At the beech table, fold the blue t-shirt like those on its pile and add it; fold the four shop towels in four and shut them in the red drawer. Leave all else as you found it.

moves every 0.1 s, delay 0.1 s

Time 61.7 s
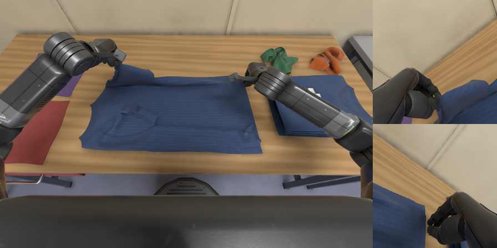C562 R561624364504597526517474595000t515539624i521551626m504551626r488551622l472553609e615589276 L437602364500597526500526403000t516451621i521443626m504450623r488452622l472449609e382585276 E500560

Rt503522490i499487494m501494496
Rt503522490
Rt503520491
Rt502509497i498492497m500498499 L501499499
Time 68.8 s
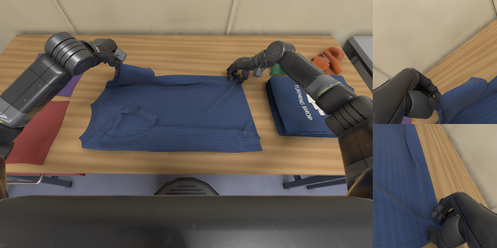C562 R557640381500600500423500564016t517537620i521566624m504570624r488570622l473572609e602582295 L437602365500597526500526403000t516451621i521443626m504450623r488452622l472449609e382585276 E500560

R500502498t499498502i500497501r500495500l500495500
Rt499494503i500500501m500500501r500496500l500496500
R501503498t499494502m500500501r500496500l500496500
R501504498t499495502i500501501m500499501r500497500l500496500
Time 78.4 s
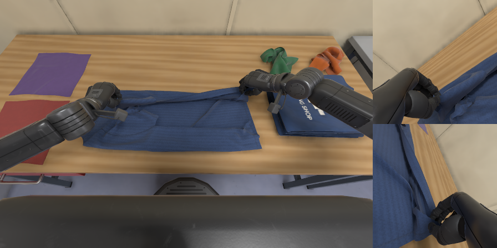C562 R561629356501596528423483561000t517543622i522557625m504559625r488554622l473556609e626576268 L437616336500595533500533405000t516451621i521443626m504450623r488452622l472449609e371583252 E500560

R500498516496500500500 L500482524498500500500
R499498517495500500500 L500484526498500500500
R499500518495500500500 L501485528498500499500
R499502519495500500500 L501486529498500499500
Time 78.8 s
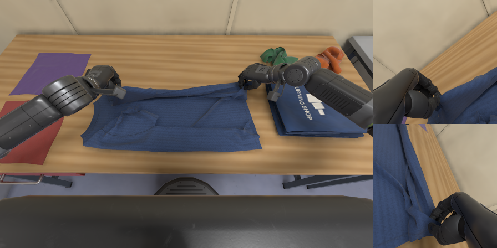C562 R561629363500598521423487562000t517543622i522557625m504559625r488554622l473556609e623577274 L438609346500596530500530404000t516451621i521443626m504451623r488452622l472449609e374584261 E500560

R499502520495500500500 L501487531498500500500
R499503520495500500500 L500489531498500500500
R499503519495501500500 L500491531498500500500
R499504518495501500500 L501494531498500500500
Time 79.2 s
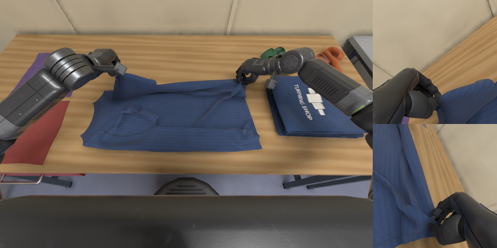C562 R560631370500599514423491563000t517543622i522557625m504559625r488554622l473556609e617579282 L438605358500597526500526403000t516451621i521443626m504451623r488452622l472449609e379586271 E500560

R499504516495500500500 L501498531498500500500
R499505515496500499500 L501501529497500500500
R499507514496500499500 L500504529497500500500
R499508513496500500500 L501506527498500500500
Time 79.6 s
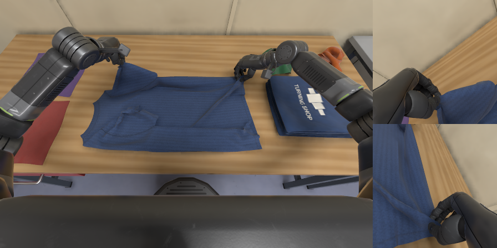C562 R560633377500600507423496564000t517543622i522557625m504559625r488554622l473556609e611580289 L438605371500598522500522402000t516451621i521443626m504451623r488452622l472449609e385586280 E500560

R499508511496500500500 L501509525498500500500
R499508509497500500500 L501509522e512498514
R499507507 L500508517499500500500
R499504505499500500500 L500506512
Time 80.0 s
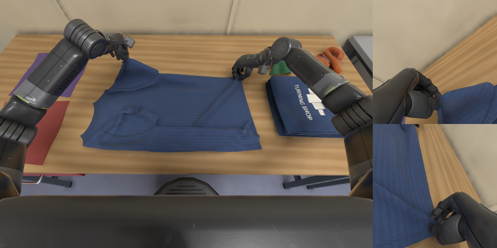C562 R559637381500600501423500564000t517543622i522557625m504559625r488554622l473556609e604581294 L438609381500598518500518402000t516451620i521443626m504451623r488452622l472449609e391587286 E500560

R499502503 L501505508
R500501502499500500500 L500503505500500500500
hold
L500499500
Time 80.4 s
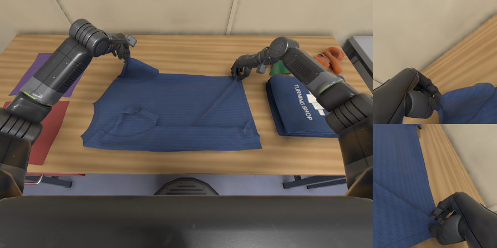C562 R559639383500600500423500564000t517543622i522557625m504559625r488554622l473556609e601581296 L438611384500598518500518402000t516450620i521443626m504451623r488452622l472449609e394587289 E500560

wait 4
R500499498 L500498498
hold
hold
hold
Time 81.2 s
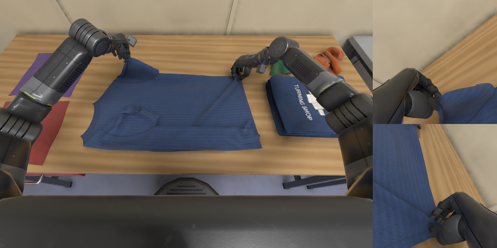C562 R559639383500600499423500564000t517543622i522557625m504559625r488554622l473556609e601581296 L438611384501598518500518402000t516450620i521443626m504451623r488452622l472449609e394587289 E500560

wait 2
R500499499
R500500499
R500501499
R500501499
R500501499
R500501499
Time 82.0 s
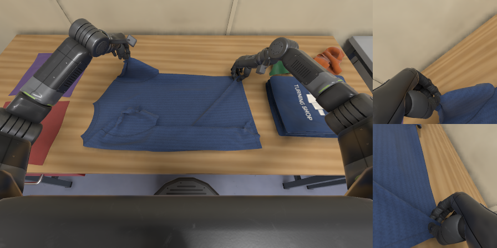C562 R559639383500600499423500564000t517543622i522557625m504559625r488554622l473556609e601582296 L438611384501598518500518402000t516450620i521443626m504451623r488452622l472449609e394586289 E500560

R500501499
R500501499
R500501499t500511495i499492497
R500502499t500509497i499493498m500496499
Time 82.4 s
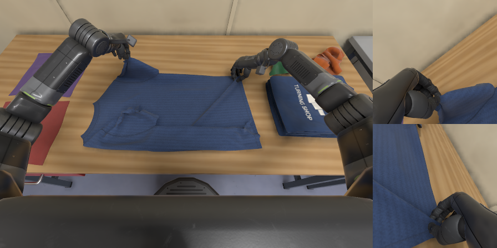C562 R559640383500600500423500564000t517543622i521557625m504559625r488554622l473556609e601582296 L438611384501598518500518402000t516450620i521443626m504451623r488452622l472449609e394587289 E500560

Rt500508497
R501501499t500507498i499494498m500497499
R501500499t500506498
R501497499t499501500i500498499m500499500r500502500l500502500
R501495499t499494501i500501500m500501500r500505500l500505500
R501495499t499491501i500502500m500502500r500506500l500506500
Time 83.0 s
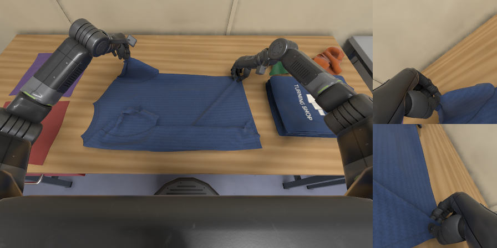C562 R559640383500600499423500564001t516542623i521558625m504558625r488555622l473557609e601582296 L438611384501598518500518402000t516450620i521443626m504451623r488452622l472449609e394587289 E500560

R500496499t499491502i500503501
Rt499495501
Rt500496500i500503500m500503500r500504500l500504500
R500499499t500498500
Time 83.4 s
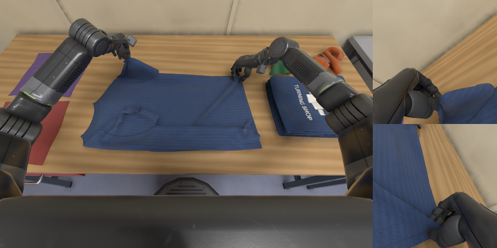C562 R559639383500600500423500564012t515533624i521560626m504560625r488560622l472562609e601582296 L438611384501598518500518402000t516450620i521443626m504451623r488452622l472449609e394586289 E500560

R500500499t500498500
R500501499i500501500
R500501499t500497500i500503500m500503500r500503500l500503500
R500501499i500503500
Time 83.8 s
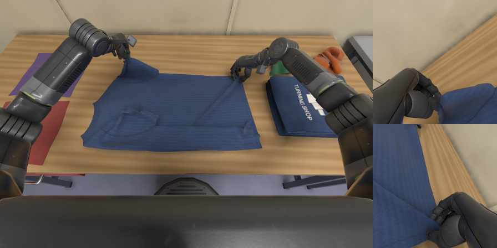C562 R559639383500600499423500564016t515531624i521562625m504563625r488563622l472565609e601582296 L438611384501598518500518402000t516450620i521443626m504451623r488452622l472449609e394586289 E500560

R500501499
R500502499
R500502499t500496500i500504500m500503500r500503500l500503500
R500502499t500495500
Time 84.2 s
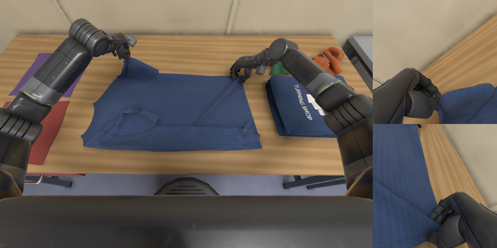C562 R559640383500600500423500564021t515529624i521564625m504565625r488566622l472568609e601582296 L438611384501598518500518402000t516450620i521443626m504451623r488452622l472449609e394587289 E500560

Ri500505501m500503501
Rt501495501m500502501
Rt501493501i500506501m500505501r500503500l500503500
Rt501493500i500506500m500506500
Rt500494500i500506500
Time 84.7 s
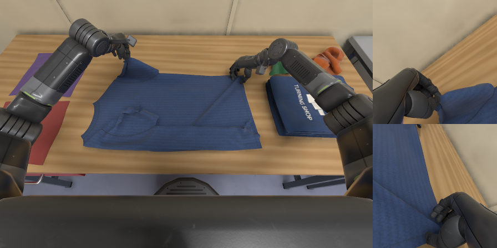C562 R559640383500600500423500564029t515525624i521568625m504568625r488569622l472571609e601582296 L438611385501598518500518402000t516450620i521443626m504451623r488452622l472449609e394587289 E500560

Rm501504500
R500501498t500494500i500506500m501505500r500503500l500503500
hold
Rt500492500i500508500m500507500r500505500l500505500
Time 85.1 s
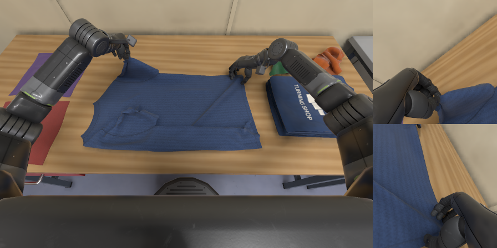C562 R559640383500600500423500564039t515520624i521574625m504574625r488572622l472574609e601582296 L438611385501598518500518402000t516450620i521443626m504451623r488452622l472449609e394587289 E500560

hold
hold
Rt500504500i500499500m499500500r500497500l500497500
Rt500513499i500494500m500496500
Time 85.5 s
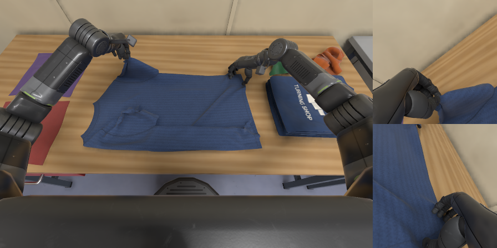C562 R559640383500600500423500564051t515514624i521580625m504580625r487577622l472579609e601582296 L438611384501598518500518402000t516450620i521443626m504451623r488452622l472449609e394587289 E500560

Rt501521497i500489499m500494499
Rt501521496i500489499m500494499
Rt501512498i500492499m500495500r500497500l500497500
R501501499t500502501m500496501r500495500l500495500
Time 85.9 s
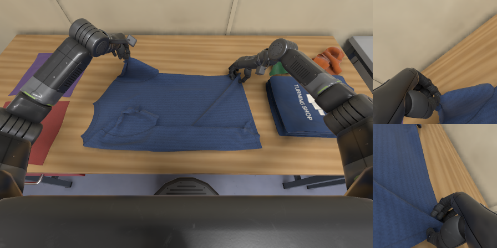C562 R559640383500600500423500564022t516535621i521569624m504573624r488573622l472575609e601582296 L438611384501598518500518402000t516450620i521443626m504451623r488452622l472449609e394587289 E500560

Rt499496502i500499500r500494500l500494500
Rt499495502m500498501r500495500l500495500
Rt499495501m500498500r500496499l500496500
Ri500500501
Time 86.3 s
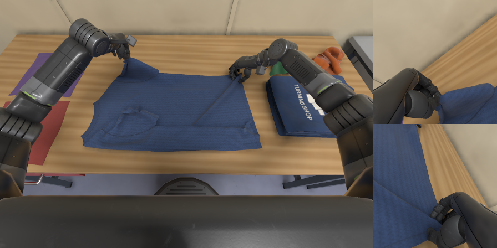C562 R559640383500600500423500564021t515532623i521567624m504570625r488566622l472568610e601582296 L438611384501598518500518402000t516450620i521443626m504451623r488452622l472449609e394587289 E500560

Rt500497501r500498500
Rt500497501i500501501m500500501
Rt500497501l501499500
Rm500499500r500499500
hold
R501501498500500500500t500496500m500501500r500502500l500502500
R501501498501500501500t500494501i500503501m500502501r500506500l500506500
R501500498503500503500t500493501m500503501r500508500l500507500
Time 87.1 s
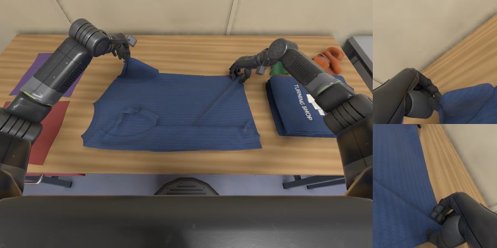C562 R559640383500600500423500564024t515529624i521568625m504569625r488564622l473566609e601582296 L438611384501598518500518402000t516450620i521443626m504451623r488452622l472449609e394587289 E500560

R501500498504500505500t500494501i500504500
R501500498505500506500t500494501
R502501498506500507500t500494501
R502501497506500508500t500494501l500501500
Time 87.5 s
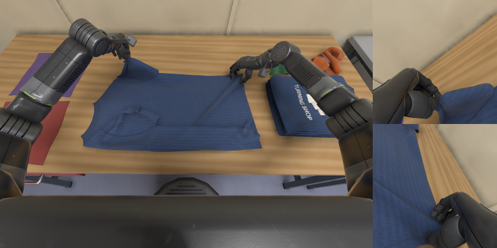C562 R559640383494600505423492564031t515525624i521571625m504571626r488572622l473573610e603584294 L438611384501598518500518402000t516450620i521443626m504451623r488452622l472449609e394587289 E500560

R503502497506501507500
R502503497504500504500t499494500i500499500
R502503497502500502500t499493500
R504503496t499493501
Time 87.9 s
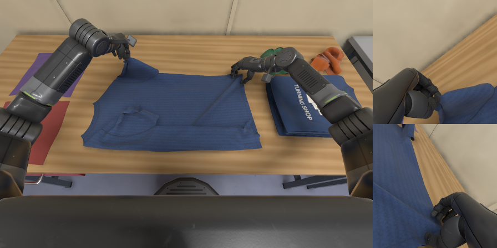C562 R560639383486598513425481563032t515525624i521572625m504571626r488572622l473574610e605587290 L438611385501598518500518402000t516450620i521443626m504451623r488452622l472449609e394587289 E500560

R506503495t500492501
R507502494
R508503493t499492501
R509503493t499492501
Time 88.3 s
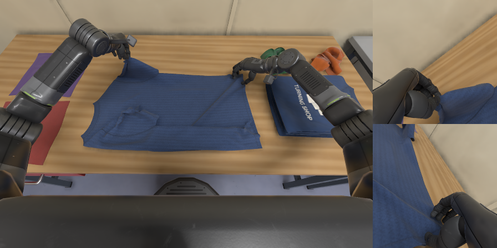C562 R561639382485598513425480563032t515524624i521571625m504571626r488572622l473574610e607587288 L439611385501598518500518402000t516450620i521443626m504451623r488452622l472449609e394587289 E500560

R509503493t499492502
R509503493
R507503494
R505504495t499492501
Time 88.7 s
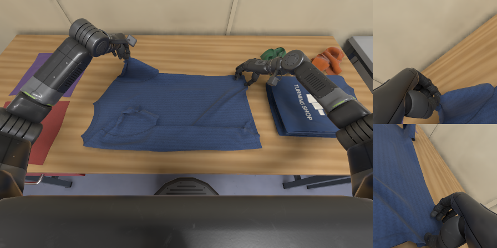C562 R564639380485598513425480563033t515523624i521571625m504571626r488572622l473574610e609587286 L438611385501598518500518402000t516450620i521443626m504451623r488452622l472449609e394587289 E500560

R503504496t499491501
hold
R502504497
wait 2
R501499498
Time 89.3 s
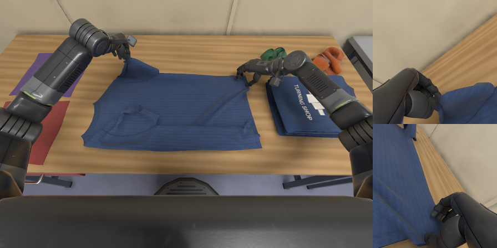C562 R565639379485598513425480563033t515523625i521571625m504571626r488572622l473574610e609587285 L438611385501598518500518402000t516450620i521443626m504451623r488452622l472449609e394587289 E500560

R501494499t500491500
R499490501501499500500t500492500
R498489504502497499500
R496490506503493497500t500505499
